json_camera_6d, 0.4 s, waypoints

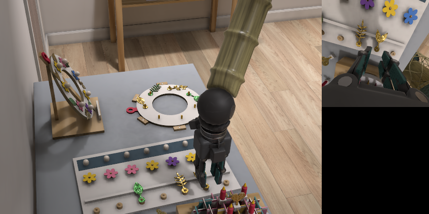R 125 178 1207, -1 78 63, 96 -17 22, 30. Camera 961, 1 -79 -62
{"arm": {"position": [0.125, 0.178, 1.207], "rotation": [-0.280, -0.606, 0.745, 0.960, -0.169, 0.224], "gripper": 0.030}}

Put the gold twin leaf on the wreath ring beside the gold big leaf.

{"arm": {"position": [0.127, 0.214, 1.231], "rotation": [-0.279, -0.599, 0.751, 0.960, -0.169, 0.222], "gripper": 0.030}}
